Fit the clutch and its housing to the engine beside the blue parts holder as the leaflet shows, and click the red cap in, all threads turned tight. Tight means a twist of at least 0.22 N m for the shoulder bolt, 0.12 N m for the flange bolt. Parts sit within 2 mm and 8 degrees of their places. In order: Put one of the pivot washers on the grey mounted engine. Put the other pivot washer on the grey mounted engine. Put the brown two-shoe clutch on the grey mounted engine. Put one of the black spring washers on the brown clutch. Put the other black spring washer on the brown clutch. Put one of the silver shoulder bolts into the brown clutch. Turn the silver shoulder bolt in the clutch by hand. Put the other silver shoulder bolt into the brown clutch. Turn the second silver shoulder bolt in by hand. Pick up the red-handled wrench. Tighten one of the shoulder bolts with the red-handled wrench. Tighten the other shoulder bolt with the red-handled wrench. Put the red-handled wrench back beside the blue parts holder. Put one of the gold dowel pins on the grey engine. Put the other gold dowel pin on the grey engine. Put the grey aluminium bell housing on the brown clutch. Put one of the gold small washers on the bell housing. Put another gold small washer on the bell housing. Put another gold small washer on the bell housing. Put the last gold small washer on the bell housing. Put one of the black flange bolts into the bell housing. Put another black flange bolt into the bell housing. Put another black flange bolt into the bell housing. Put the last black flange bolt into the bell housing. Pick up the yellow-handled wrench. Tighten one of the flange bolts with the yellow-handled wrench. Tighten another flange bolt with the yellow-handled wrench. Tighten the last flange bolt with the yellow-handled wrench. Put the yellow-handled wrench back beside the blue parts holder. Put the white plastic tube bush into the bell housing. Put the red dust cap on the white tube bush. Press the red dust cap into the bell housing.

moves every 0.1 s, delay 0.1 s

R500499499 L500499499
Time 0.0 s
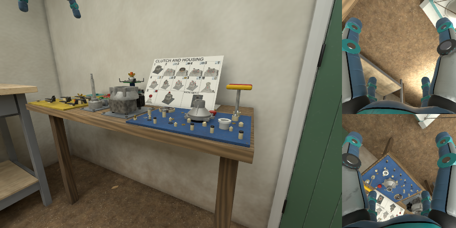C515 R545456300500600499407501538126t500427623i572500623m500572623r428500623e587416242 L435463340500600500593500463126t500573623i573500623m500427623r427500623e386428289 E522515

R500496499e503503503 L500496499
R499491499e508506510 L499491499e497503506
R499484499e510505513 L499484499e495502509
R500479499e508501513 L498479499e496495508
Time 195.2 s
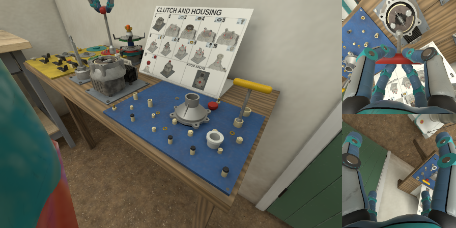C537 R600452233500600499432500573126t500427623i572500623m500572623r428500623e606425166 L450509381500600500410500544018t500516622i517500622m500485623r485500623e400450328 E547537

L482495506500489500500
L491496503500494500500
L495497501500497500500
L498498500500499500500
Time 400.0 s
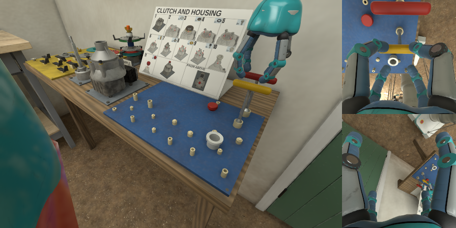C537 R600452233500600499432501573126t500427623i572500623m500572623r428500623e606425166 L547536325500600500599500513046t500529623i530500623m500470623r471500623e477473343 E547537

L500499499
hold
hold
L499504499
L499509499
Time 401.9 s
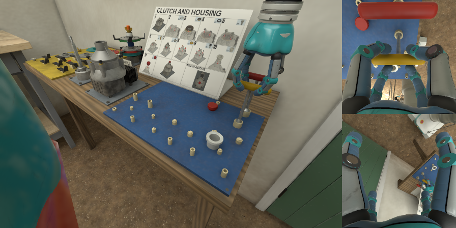C537 R600452233500600499432500573126t500427623i572500623m500572623r428500623e606425166 L548544325500600500599500512034t500523623i524500623m500476623r476500623e478478343 E547537

Lt500495500i495500500m500505500r505500500
Lt500495500i495500500m500505500r505500500
Lt500499500i495500500m500505500r505500500
Lt500496498i495500498m500505498r505500498
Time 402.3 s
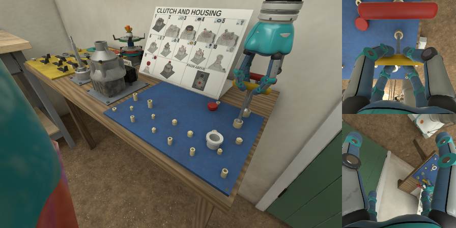C537 R600452233500600499432500573126t500427623i572500623m500572623r428500623e606425166 L548544325500600500599500512023t500518624i519500624m500481624r482500624e478478343 E547537

Lt500489494i485500492m500515492r515500492
Lt500482490i476500485m500524485r524500485
Lt500481489i474500483m500526483r526500483
Lm500525485r525500485
Li476500485m500524485
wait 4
L500497499
hold
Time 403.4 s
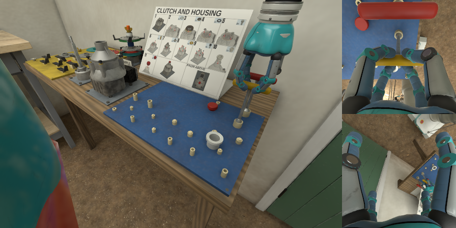C537 R600452233500600499432500573126t500427623i572500623m500572623r428500623e606425166 L548544325500600500599500512019t500516622i516500622m500484622r484500622e478478343 E547537

hold
L499498500
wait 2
L499495499
L499491499
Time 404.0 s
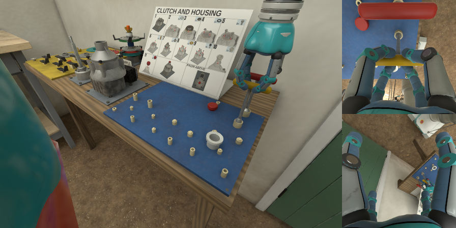C537 R600452233500600499432500573126t500427623i572500623m500572623r428500623e606425166 L548543325500600500599500512019t500516622i516500622m500484622r484500622e478478343 E547537

L499489499
L499489500
L496489501500498500500
L492488503500494500500
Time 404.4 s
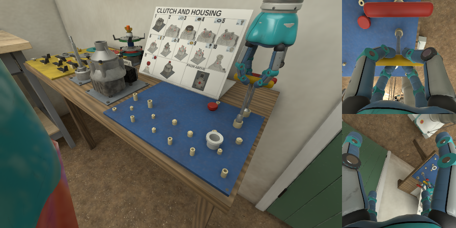C537 R600452233500600499432500573126t500427623i572500623m500572623r428500623e606425166 L547540325500600500599500512019t500516622i516500622m500484622r484500622e477476343 E547537

L481485508500487500500e482488507
L469482513500480500500
L458479518500473500500
L453477521500469500500
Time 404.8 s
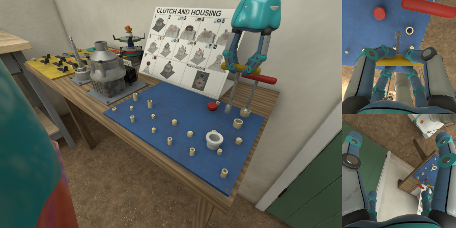C537 R600453233500600499432500573126t500427623i572500623m500572623r428500623e606425166 L538533329500600500594500535019t500516622i516500622m500484622r484500622e469471346 E547537

L458479519500471500500
L465483515500476500500
L470486513500480500500
L471486513500481500500
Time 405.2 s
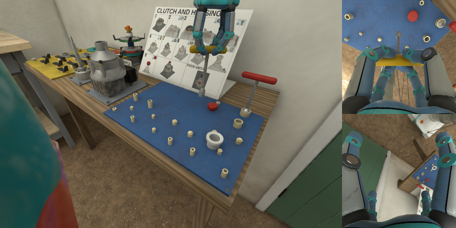C537 R600453233500600499432500573126t500427623i572500623m500572623r428500623e607425166 L521526337500600500573500569019t500516622i516500622m500484622r484500622e451465348 E547537

L464483516500477500500
L456479520500471500500
L448475523500466500500
L444474525500463501500
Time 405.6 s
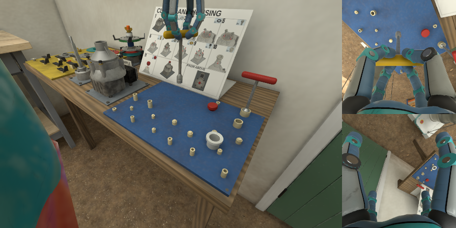C537 R600453233500600499432500573126t500427623i572500623m500572623r428500623e606425166 L505519345501600500542499591019t500516622i516500622m500484622r484500622e434460347 E547537

L443473525500462501500
L444473525500463500500
L444474525500463500500
L445475524500464500500
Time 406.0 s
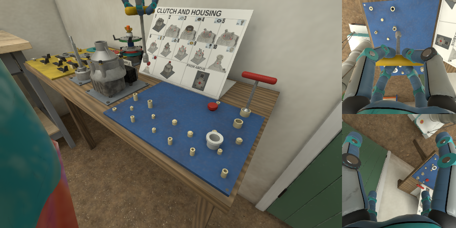C537 R600453233500600499432500573126t500427623i572500623m500572623r428500623e606425166 L480508356500600500487500599019t500516622i516500622m500484622r484500622e412453338 E547537

L453478521500469500500i476501485r524501484
L462481517500475500500i476501485r524501484
L469485514500479501500i476501485r524501484
L471487513500481501500i476501485r524501485
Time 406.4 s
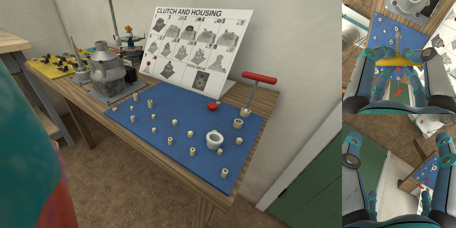C537 R600453233500600499432500573126t500427623i572500623m500572623r428500623e607425166 L462499365500600500446500584019t500516622i516500622m500484622r484500622e400448328 E547537

L466487515500478500500e488500488
L459487518501474500500i476501486r524501485
L455492520501472500500i476501486r524501485
L456500520500472500500i476501486r524501485
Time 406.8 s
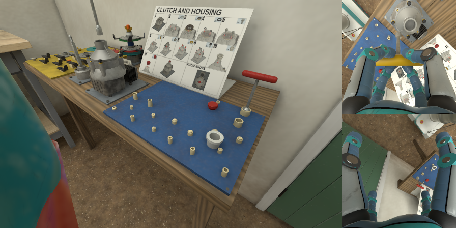C537 R600452233500600499432500573126t500427623i572500623m500572623r428500623e606425166 L446494372500600500420500560019t500516622i516500622m500484622r484500622e395447322 E547537

L465512515500475500500i476501485r524501485
L477521510500479501500i476501485r524501485
L488521505500484501500i476501485r524501485
L496515502501489500500i476501485r524501485
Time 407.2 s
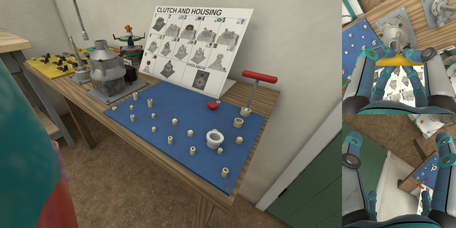C537 R600452233500600499432500573126t500427623i572500623m500572623r428500623e606425166 L433501378500600499404500529019t500516622i516500622m500484622r484500622e392446318 E547537

L499509500501494500500i476501485r524501485
L499504499500497500500i476502485r524501485
Li476502485r524502485
L500499500i476502485r524502485
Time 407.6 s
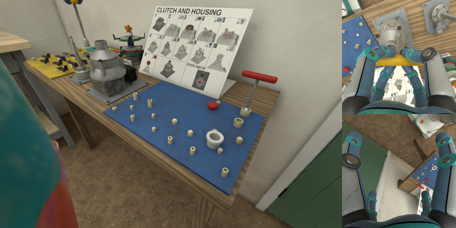C537 R600452233500600499432500573126t500427623i572500623m500572623r428500623e606425166 L433504379500600500402500521019t500516622i516500622m500484622r484500622e392446318 E547537

Li476502485r524502485
Li476502485r524502485
L499499499500499500500i476502485r524502485
L498501499500495500500i476502485r524502485
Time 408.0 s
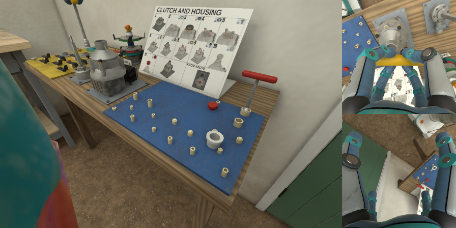C537 R600452233500600499432500573126t500427623i572500623m500572623r428500623e606425166 L433505379500600500402500521019t500516622i516500622m500484622r484500622e392446319 E547537

L497504498500490500500i476502485r524502485
L496507498501484500500i476502485r524502485
L495508498501480500500i476502485r524502485
L495508498500484499500i476502485r524502485
